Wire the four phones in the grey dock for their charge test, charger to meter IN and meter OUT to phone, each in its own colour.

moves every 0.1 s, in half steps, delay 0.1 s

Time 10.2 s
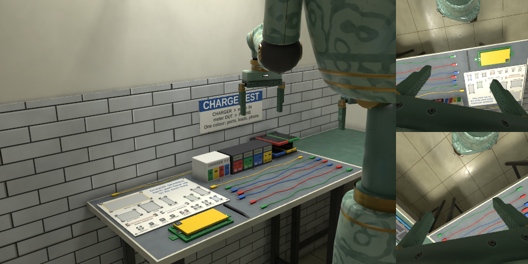C516 R626583546500600500404500473110e655520479 L547567532500600500403500474110e544516461

hold
R500504500 L500504500
R500514500e500514500 L500514500e500514500
R500526500e500530500 L500526500e502530499
R502538499e500540500 L500538497e502542499
R500548500e501542502 L500548500e497542500
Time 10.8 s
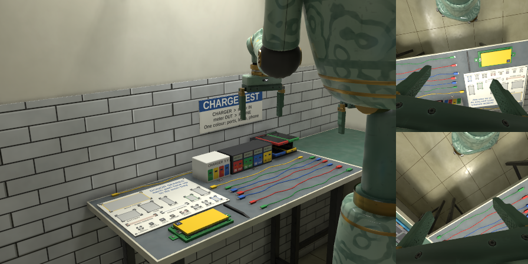C516 R626587546500600500404500473110e655523480 L547571532500600500403500474110e544519461

R500552500e501542502 L500552500e496542501
R500546500e501542502 L500546500e497542500
R500540500e502542499 L500540500e500542500
R500538500e499542498 L500538500e502542499
R502542499e500542500 L502542499e500542500
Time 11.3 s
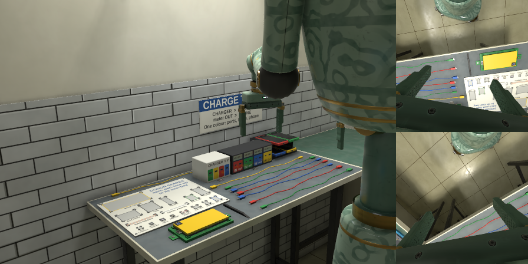C516 R626600546500600500404500473110e655534480 L547584532500600500404500474110e543531461

R500542500e500542500 L500542497e500542500
R499540498e500542500 L499542498e500542500
R499538498e500542500 L500540500e500542500
R502540499e500542500 L500540500e500542500
R502540499e500542500 L500538500e500542500
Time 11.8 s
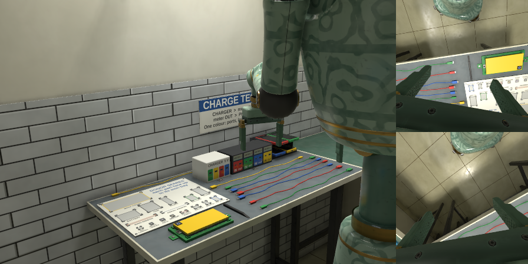C516 R626612546500600500404500473110e655546480 L547596532500600500404500474110e543542461

R500532500e499542498 L500532500e503542500
R500518500e498532497 L500518500e506532501
hold
hold
hold
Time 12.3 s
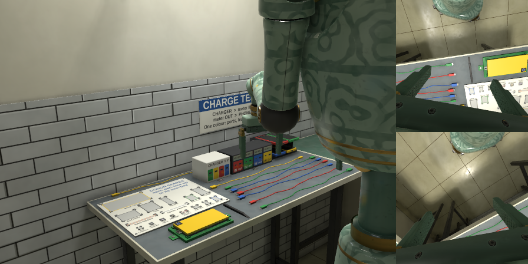C516 R626617546500600500404500473110e655554479 L547601532500600500403500474110e544551461

hold
hold
R495498516506494498497 L490498513506504505497
R491494537515488496494 L476492531513508513494
R484486562525480493500 L459484552521516521500
R476480581534472492496 L448476570529522528497
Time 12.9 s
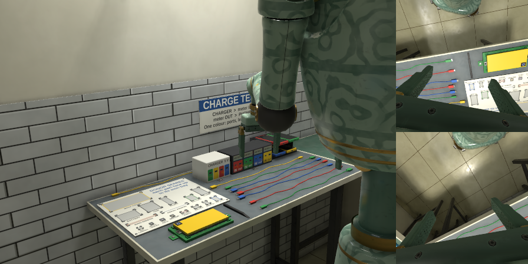C516 R626617550501600506405503469104e655554481 L545600536496600504403497477104e542550462

R471474587540466490500 L444470578533528533500
R468470587541464491497 L447464578534530535497
R466466581540464490500 L453462574532532536500
R465464577540464490497 L458458570531534534496
R465462572537462489500 L463456566529534535500
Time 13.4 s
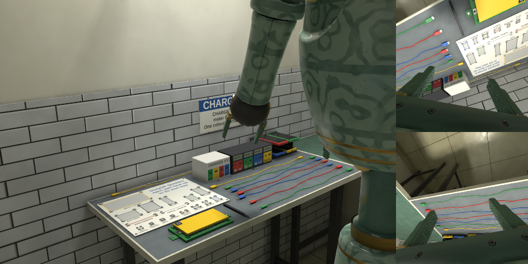C516 R618610572504592540419527447097e658551492 L532593556473589536404472497098e527547466

R464458568537462489496 L469454564528534537497
R463456564539462488500 L473452561525536536500e447474513
R465456559537462486497 L477450555524538537497e447472513
R466456554535462486500 L483448551524538537500e452474509
R465456549533462485497 L488448547522536539497e457474510
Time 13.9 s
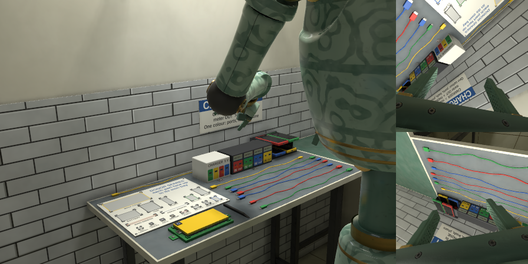C516 R609599591496573568445555437087e662547502 L524580573465566567421441516088e514541470

R467456545533464485500 L491448544521536537500
R466454541533464485497 L496448541519538538497
R468454537532462483500 L498450534518538539500
R470456533531462481496 L500450530515536539497
R472458529531462479500 L503452528515536539500
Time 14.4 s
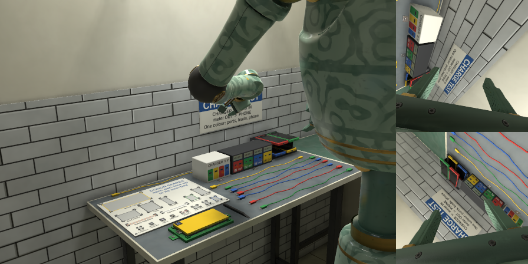C516 R600587603479552583478580445081e665542511 L522567585473539588455414524082e503533473

R472460526530462480497 L508456524515538539497
R474460522530462480500 L509460518513538540500
R476462518529464478497 L510460513512536542497
R478464514527464477500 L512462509510536543500
R480466513527464477497 L512466506509536541497
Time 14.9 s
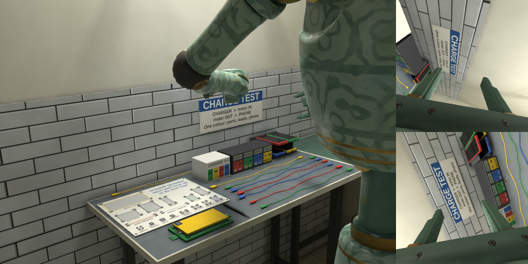C516 R593576610458535584512594467071e668535518 L524556591495521598498402521073e495525475

R483470511527464477500 L508472501509536541500
R482472506526462475496 L509474498507536542496
R485474504525462473500 L510478493506536544500
R488476501525462473497 L509480488506536544497
R492478499524462472500 L503484485506536544500
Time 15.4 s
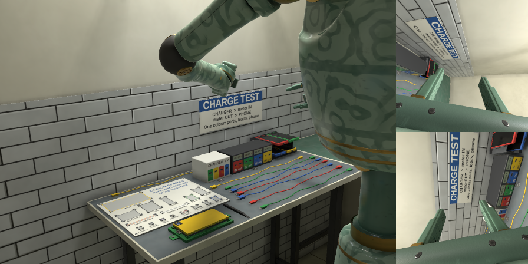C516 R588569613438528574541591500064e671528525 L526548591521516596541409506066e487516475

R493480498523464470497 L501488482503536543497
R494482495521464471500 L499492478501534544500
R496484491521462471497 L495496474501534544497
R499486488521462471500 L490500470498534544500
R500486487520462470496 L486500468498534544497
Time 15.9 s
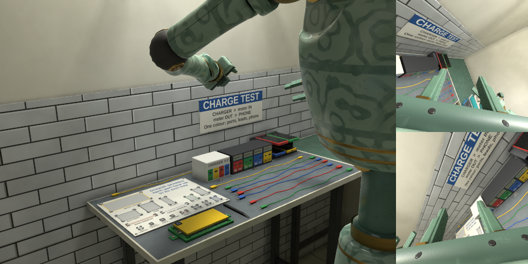C516 R586564612424533556558574535055e673521530 L526546586543526586573433484057e483515471

R502486486519462468500 L482500466497534545500
R503486485519460468497 L478504464497534545497
R504486482517460467500 L470506460494534545500
R504488479516460468497 L464506457491532544497
R503486478515460466500 L459504453491532544500
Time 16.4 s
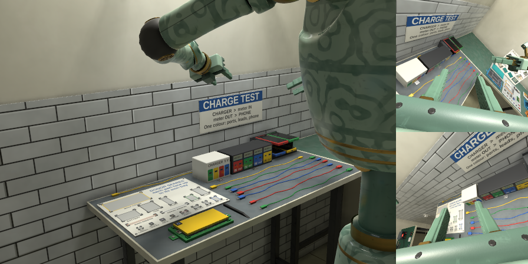C516 R586560608420549534557546568048e674511536 L520547576553548570585467459051e477507468

R503484475515458466497 L455504451490532546497
R504482472515458466500 L450502450487532545500
R504482469513458465496 L444500450486530544497
R504480469513458465500 L442498446484528542500
R504478469512458463497 L438496445484526542496
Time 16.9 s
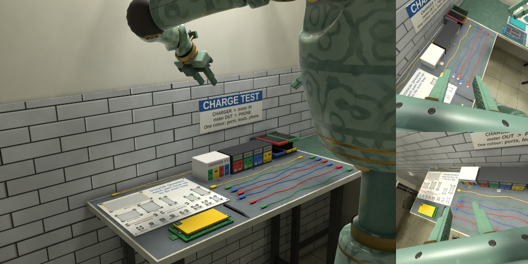C516 R587557601430570513537520591038e671498542 L506548564545575550577497436042e472495466

R503476468512458463500 L435492444483526541500
R502472466511458464497 L435488444482524539497
R503470465509458463500 L432486444479522539500
R503468465511458462496 L431482442478520537497
R503464465511460462500 L431478439477518535500
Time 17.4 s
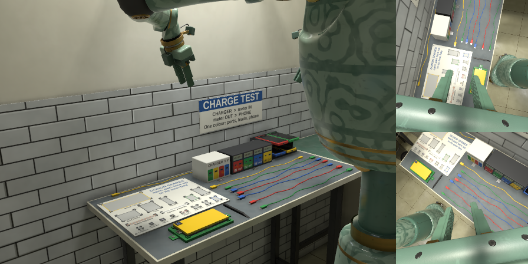C516 R588551594453588499506504600032e663483545 L490546551525592531560511420035e468484462

R503460465511460462497 L431474439475518534497
R502460466511462462500 L432472441477514533500
R503460468509466463497 L436470443479510529497
R501468474508476471500 L453476455483508521500
R499480483505484481500 L471484472488504514500
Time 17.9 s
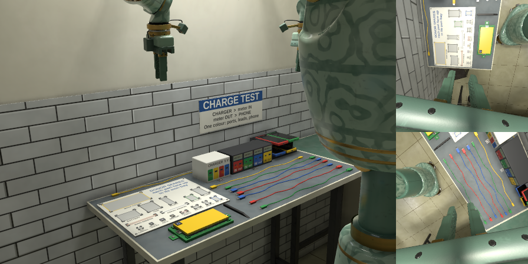C516 R589541585488599498470499595022e652468545 L471540535498599510543510410026e467475457

R501490492 L487492487493502508500
hold
hold
hold
hold
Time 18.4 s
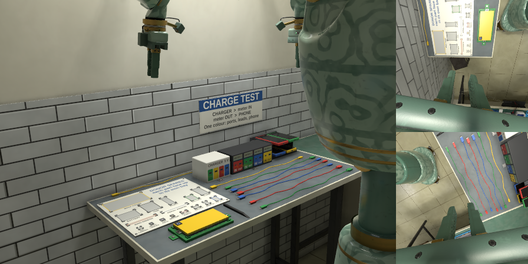C516 R589537582500600500461500592022e648465544 L466537530490599503539507408026e466474457

hold
hold
R499498498
hold
hold
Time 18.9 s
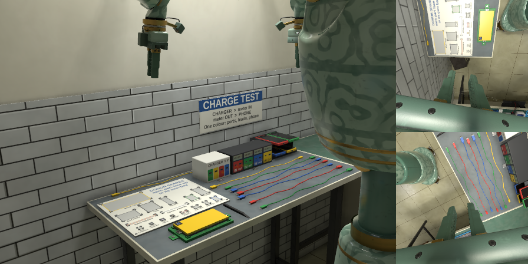C516 R589537582500600500461500592022e648465544 L466537530490599503539507408026e466474457

hold
R502502499 L500500500
R502506499e503512500 L500506500e498506501
R502512499e500520503 L500512500e497516500
R502520499e501524502 L502520499e499526498
R500526500e501526502 L502526499e499530498
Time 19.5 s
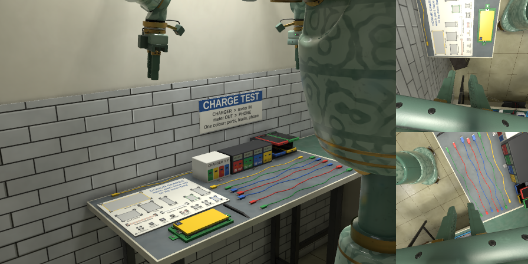C516 R589539582500600500461500592022e649467544 L465539530490599503539507408026e466475457

R500534497e500534503 L499532498e500534500
R502538499e500538503 L499538498e500538500
R502546499e500544503 L500546500e500546500
R500548500e500544503 L500548500e498546501
R500544500e500542503 L500542500e498542501
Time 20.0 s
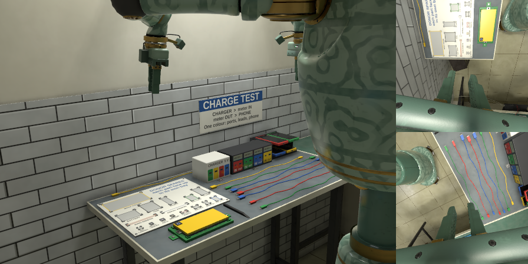C516 R589550582500600500461500592022e649476545 L465550530490599503539507408026e466485457

R502540499e500540503 L502538499e499542498
R502540499e502542503 L500542497e497546500
R502542499e502544503 L500542497e497546500
R500544500e501546504 L502544499e498548501
R500544500e501544504 L500544500e498548501
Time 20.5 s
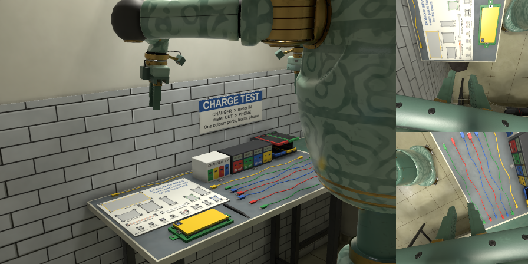C516 R589561582500600500461500592022e649488545 L465560530490599503539507408026e466497457

R499540498e501540504 L500540500e498544501
R499532498e501534504 L502534499e498536504
R502532499e501534504 L502532499e498534501
R502534499e501534504 L502532499e497534502
R500538500e501538504 L500538500e497540502
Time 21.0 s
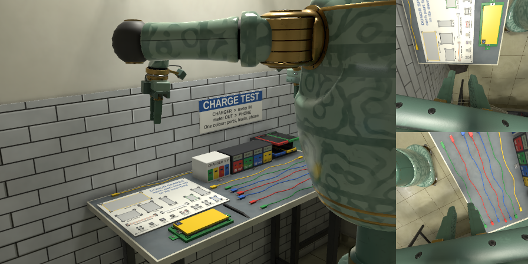C516 R589573582500600500461500592022e650498546 L465572530490599503539507408026e465509457

R500544500e502544506 L500544500e497548502
R502546499e503548508 L500546500e496550501
R502546499e503546508 L500546497e496550501
R502546499e500546507 L500546497e496550501
R500546500e502546509 L500546500e497550502
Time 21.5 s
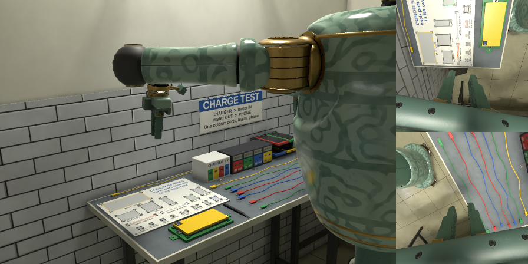C516 R589585582500600500461500592022e651510548 L465584530490599503539507408026e464521457

R500542500e502544509 L501544502e497546502
R500538500e502540509 L502540499e497542502
R502538499e500538507 L502538499e496542501
R500538497e502538509 L499538498e497540502
R500534497e502536509 L499534498e497538502
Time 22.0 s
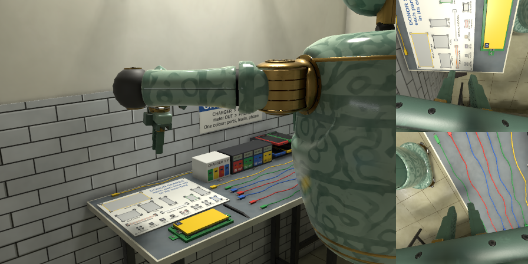C516 R589596582500600500461500592022e651521550 L466596530490599503539507408026e463533457

R500534500499500498500e502534509 L502532499e497536502
R501538502e502538509 L502538499e497542502
R502540499e504538509 L502540499e497544502
R502534499e504534509 L500536500e497538502
R502532499e504534509 L500532500e497536502
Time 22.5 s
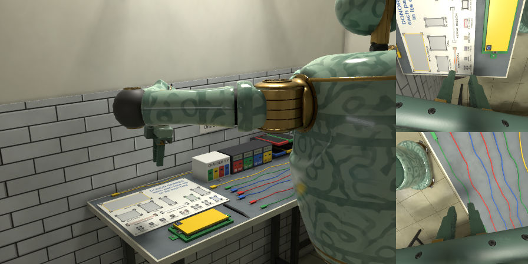C516 R589606582500600499461501592022e652531553 L465605530490599503539507408026e462544457

R499532498e504534509 L500532497e497536502
R499536498e504534509 L500534497e496538501
R500538500e506538511 L500538500e495542504
R500540500e507540512 L500542500e495546504
R502544499e505544514 L500544500e494550502
